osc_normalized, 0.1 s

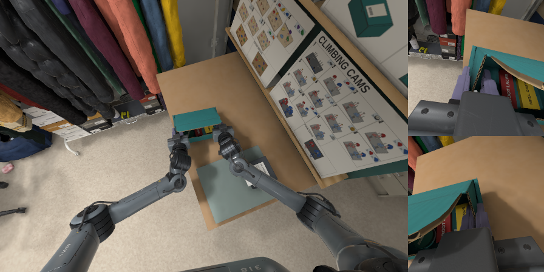R 566 -135 96, 86 4 -51, 2 -100 -4, 6. L 555 75 96, 89 6 -45, 8 -100 4, 24. Base. Head -9 69. Camera 215 -8 855, 36 -5 -93, -15 -99 0

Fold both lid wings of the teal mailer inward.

[0.000, 0.000, 0.000, 0.000, 0.000, 0.000, 1.00, -0.072, -0.008, 0.037, -0.014, 0.001, 0.000, 0.33, 0.000, 0.000, 0.000, 0.000, 0.000]
